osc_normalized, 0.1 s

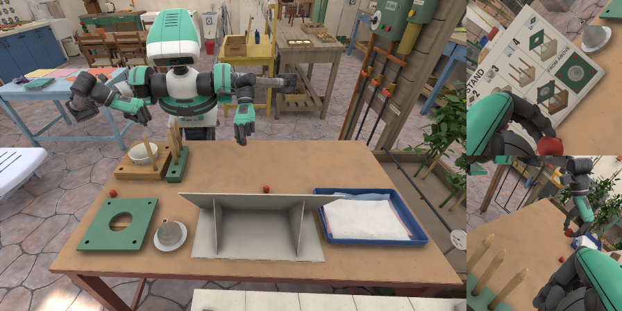R 452 -77 273, -8 14 -99, -17 97 15, 0, tips 21 44 80, 18 46 124, 6 43 74, -10 40 66, -22 38 60. L 467 293 201, 12 12 -99, -97 21 -10, 17, tips 15 -29 124, 24 -60 125, 6 -61 125, -10 -43 56, -22 -42 51. Base. Camera 1163 283 696, -77 -3 -63, -2 100 -3

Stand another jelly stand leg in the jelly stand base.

[-0.016, 0.029, 0.005, -0.054, -0.030, -0.001, 1.00, 0.000, 0.000, 0.000, 0.000, 0.000, 0.000, 0.000, 0.000, 0.000, 0.000, 0.000, 0.000, 0.000, 0.000, 0.000, 0.000, 0.000, 0.000, 0.000, 0.000, 0.000, 0.96, 0.000, 0.000, 0.000, 0.000, 0.000, 0.000, 0.000, 0.000, 0.000, 0.000, 0.000, 0.000, 0.000, 0.000, 0.000, 0.000, 0.000, 0.000]
